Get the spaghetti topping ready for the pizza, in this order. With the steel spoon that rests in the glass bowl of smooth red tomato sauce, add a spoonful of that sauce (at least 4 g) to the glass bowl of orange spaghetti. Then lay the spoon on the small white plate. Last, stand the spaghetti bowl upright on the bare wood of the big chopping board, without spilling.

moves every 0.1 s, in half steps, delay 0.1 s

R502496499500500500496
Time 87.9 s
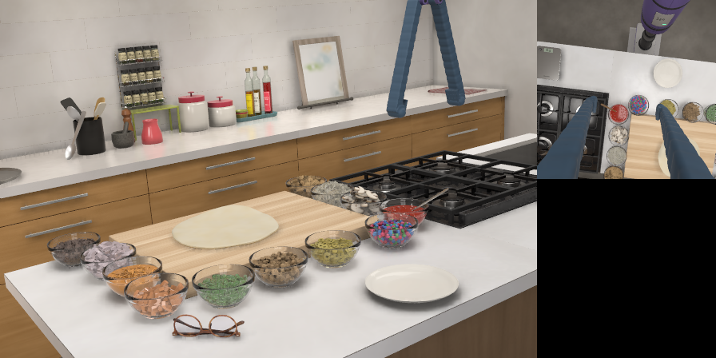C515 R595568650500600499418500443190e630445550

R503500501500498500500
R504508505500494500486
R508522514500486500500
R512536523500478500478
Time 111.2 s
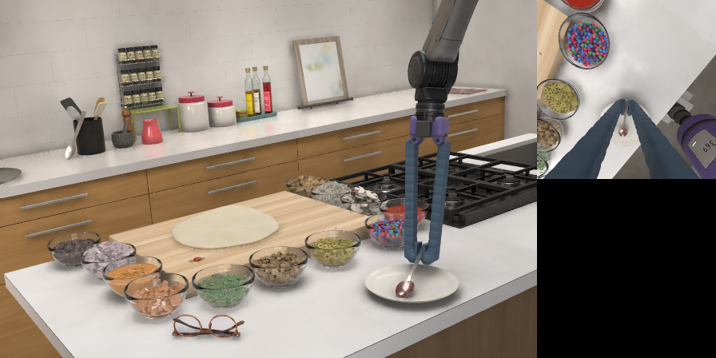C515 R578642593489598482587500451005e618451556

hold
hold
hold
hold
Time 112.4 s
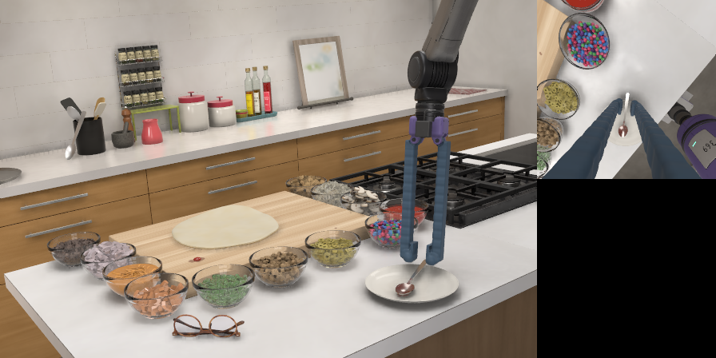C515 R578642593490598482587500451026e618451555

R499472498500500500505
R495446498500502500500
R488424499500504500510
R462426499500512500500
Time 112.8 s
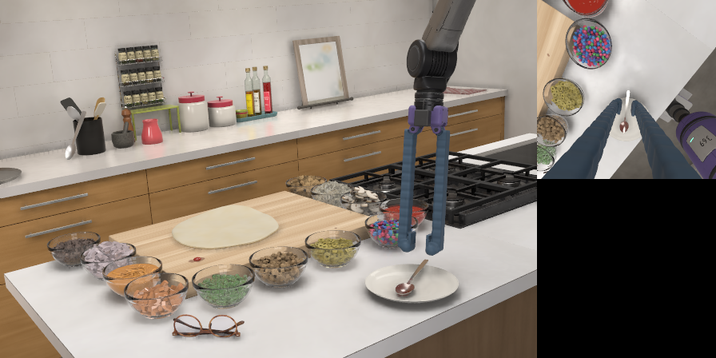C515 R576632593489598482586500449041e621446548

R430444500500520500510
R404470501498524501500
R395486500498528501510
R395494500499530503500
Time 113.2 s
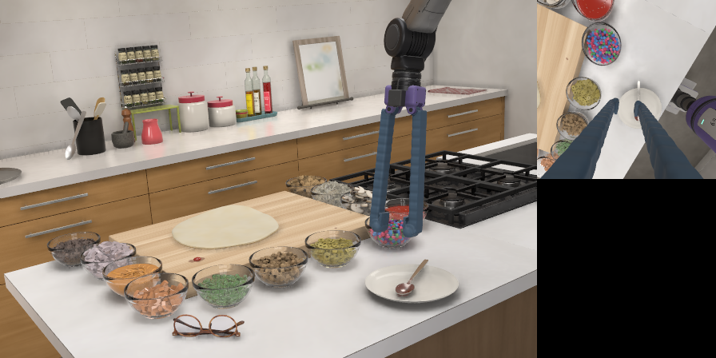C515 R558624594488598485576499435061e615446544

R391496500500530504510
R393496501500530504500
R393496501500530504510
R393496499500530504500
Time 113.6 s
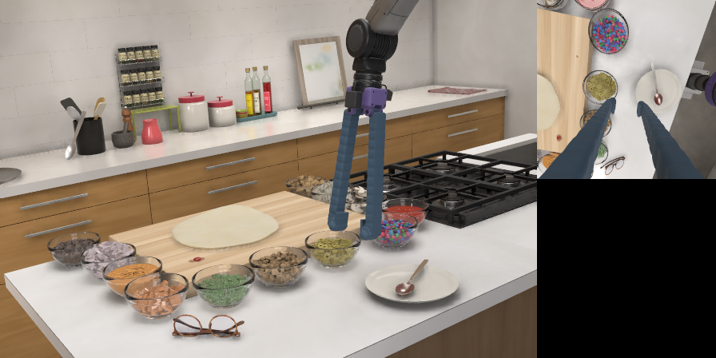C515 R534623594485598488559499419081e604450544

R393494499500530504510
R393496501501530506500
R393496501501530506510
R395496500500530504500
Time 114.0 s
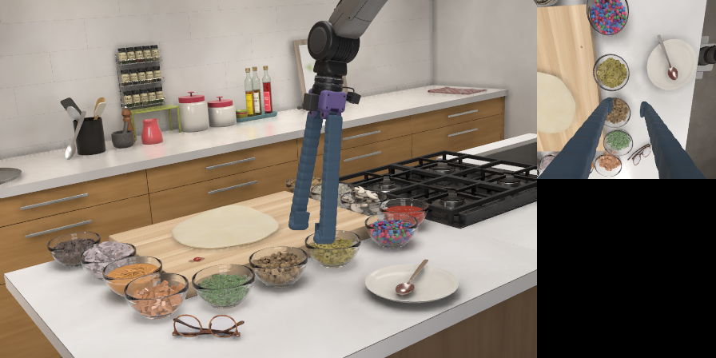C515 R510623594482598492539499408101e592455543

R395494500500530504510
R393494499500530504500
R395494500502528505511
R395496500502528505500
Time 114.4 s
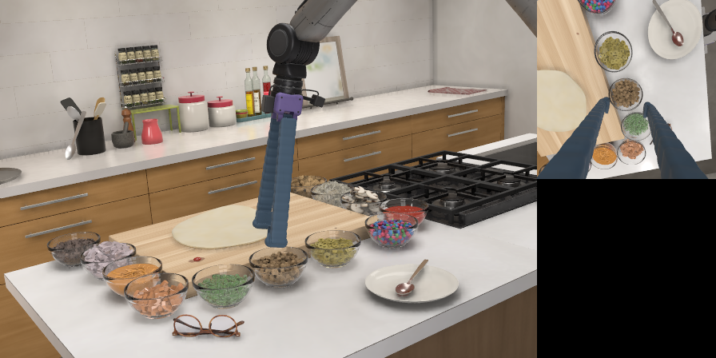C515 R487622595481598496517500402123e580461542

R393494501500530504510
R392494502500530504500
R395496500502530504510
R396494498502530505500
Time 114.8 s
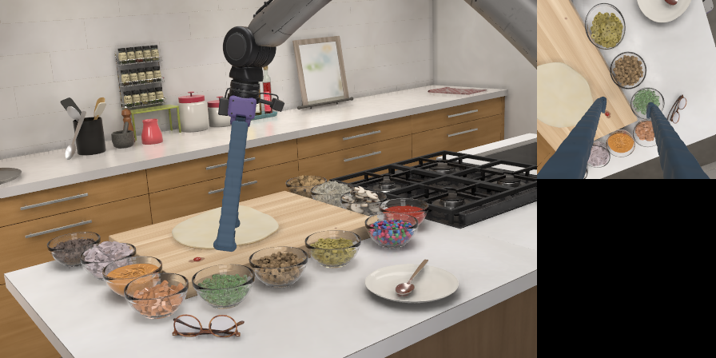C515 R463622595481598501494500400143e566472542

R394494499502530505510
R395496500500528504500
R393496501500528504510
R398496501502528505500
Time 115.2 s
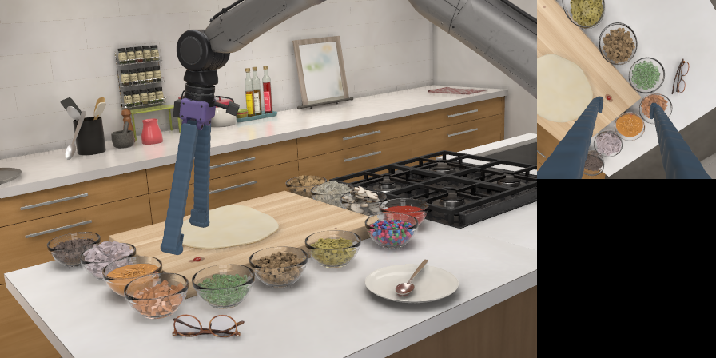C515 R439622595482598505472500404163e551487541

R400494501502528505506
R410494500502526504500
R422498502502520504503
R444496501502514505500
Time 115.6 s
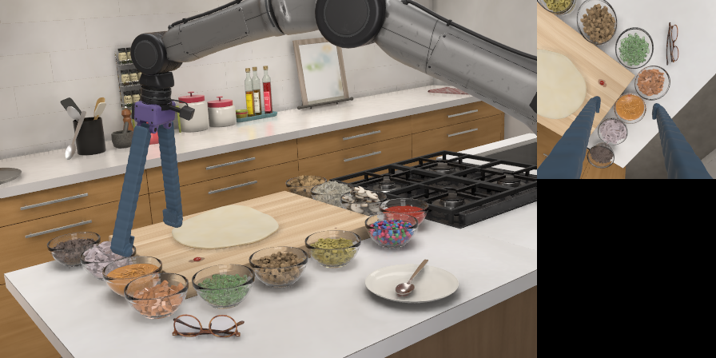C515 R420622596483598509454501411172e536509540

R465494500502510505500
R484494498
hold
hold
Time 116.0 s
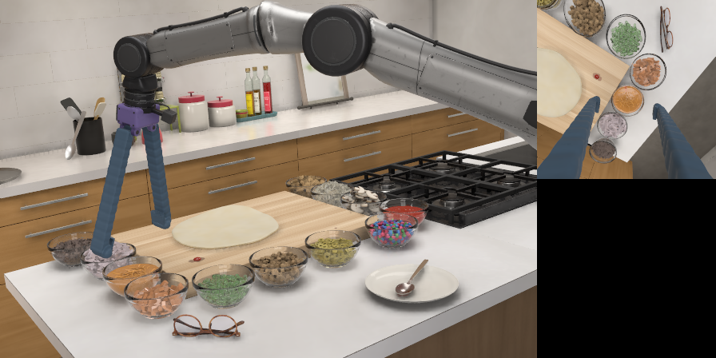C515 R415622596482598511450501414172e533514540

hold
R500496500
hold
R502496499
